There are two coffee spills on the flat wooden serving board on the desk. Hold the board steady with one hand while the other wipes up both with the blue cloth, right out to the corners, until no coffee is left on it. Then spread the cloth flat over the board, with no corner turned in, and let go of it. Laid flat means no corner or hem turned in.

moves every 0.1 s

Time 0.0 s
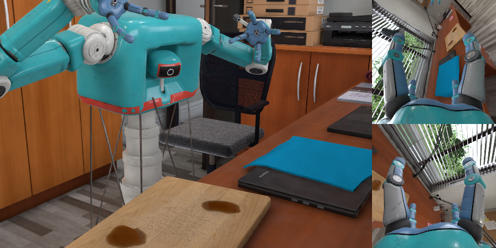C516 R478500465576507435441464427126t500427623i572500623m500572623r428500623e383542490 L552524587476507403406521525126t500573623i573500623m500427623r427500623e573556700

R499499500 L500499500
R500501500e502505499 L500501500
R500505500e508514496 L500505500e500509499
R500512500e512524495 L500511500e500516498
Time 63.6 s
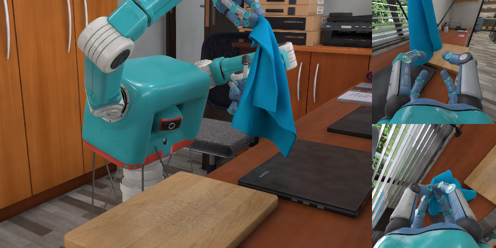C516 R537506480558550435467586537000t500494620i507500621m500507620r491500622e457521483 L538558511491504400430429504045t500530623i530500623m500471623r470500623e582543624

hold
hold
hold
hold
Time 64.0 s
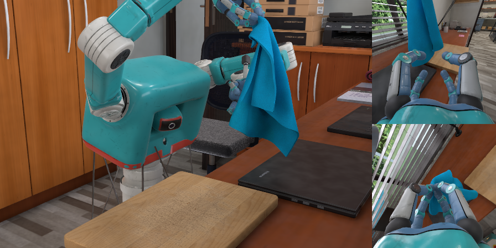C516 R537506480558550435467586537000t500494620i507500621m500507620r491500622e457521483 L538558511491504400430429504045t500530623i530500623m500471623r470500623e582543624

hold
hold
hold
hold
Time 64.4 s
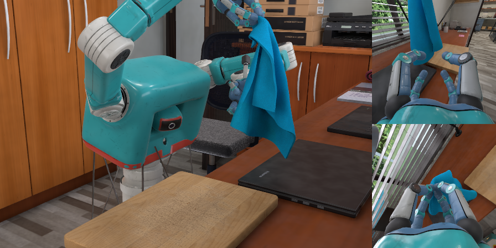C516 R537506480558550435467586537000t500494620i507500621m500507620r491500622e457521483 L538558511491504400430429504045t500530623i530500623m500471623r470500623e582543624

hold
hold
hold
hold
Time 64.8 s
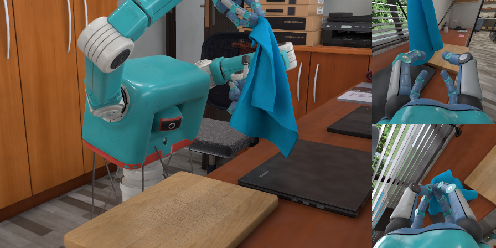C516 R537506480558550435467586537000t500494620i507500621m500507620r491500622e457521483 L538558511491504400430429504045t500530623i530500623m500471623r470500623e582543624

hold
hold
hold
hold
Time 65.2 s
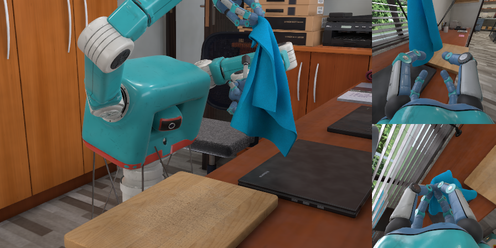C516 R537506480558550435467586537000t500494620i507500621m500507620r491500622e457521483 L538558511491504400430429504045t500530623i530500623m500471623r470500623e582543624

hold
hold
hold
hold
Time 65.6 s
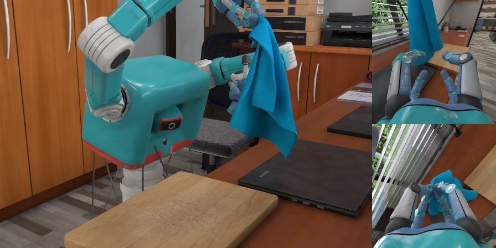C516 R537506480558550435467586537000t500494620i507500621m500507620r491500622e457521483 L538558511491504400430429504045t500530623i530500623m500471623r470500623e582543624

hold
hold
R499499501501501496500
R498499501502502492500
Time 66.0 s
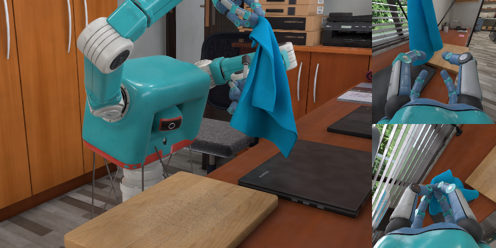C516 R537506480559549436470587539000t500494620i507500621m500507620r491500622e456521483 L538558511491504400430429504045t500530623i530500623m500471623r470500623e582543624

R497499500504503488500
R497498500506504485500
R497499501506504483500
R497499501506504483500
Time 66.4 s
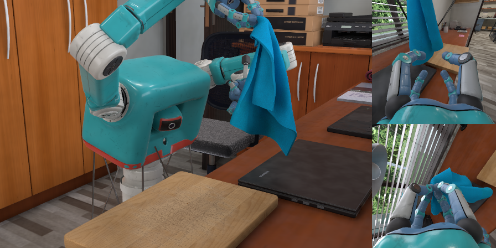C516 R537506480565542436489588546000t500494620i507500621m500507620r491500622e453524480 L538558511491504400430429504045t500530623i530500623m500471623r470500623e582543624

R497499500506505483500
R497499500506505483500e490505496
R497499501506504482500
R497498501506504482500
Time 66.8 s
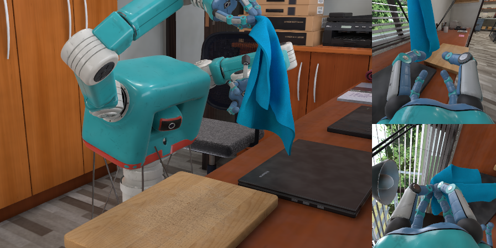C516 R536506480570531435514583554000t500494620i507500621m500506620r491500622e449527478 L538558511491504400430429504045t500530623i530500623m500471623r470500623e582543624

R497499500507504483500
R497499500507505483500m500463462
R497499501506505482500
R498499501505504482500
